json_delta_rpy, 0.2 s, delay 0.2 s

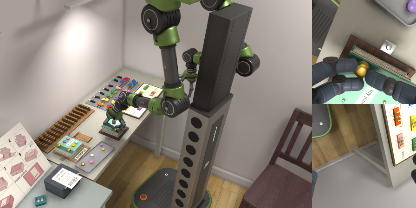R 189 -221 189, 41 0 -91, 91 0 41, 126, tips 0 -75 146, 12 74 147, -12 74 147. L 315 244 54, -1 -1 -100, 80 60 -1, 4, tips 0 10 125, 12 -16 131, -12 -7 127. Base. Camera -586 1140 1179, 47 -66 -59, -78 -62 8

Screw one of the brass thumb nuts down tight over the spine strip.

{"right": {"position": {"x": -0.1, "y": -0.4, "z": -0.1}}, "left": {"position": {"x": -0.3, "y": 0.0, "z": 0.6}, "rotation": {"roll": -0.2, "pitch": 0.1, "yaw": -0.4}, "grip": 0.00, "thumb": {"thumb_x": 0.0, "thumb_y": 1.0, "thumb_z": 2.0}, "index": {"index_x": 0.0, "index_y": -1.4, "index_z": 0.5}, "middle": {"middle_x": 0.0, "middle_y": -3.3, "middle_z": 0.9}}}
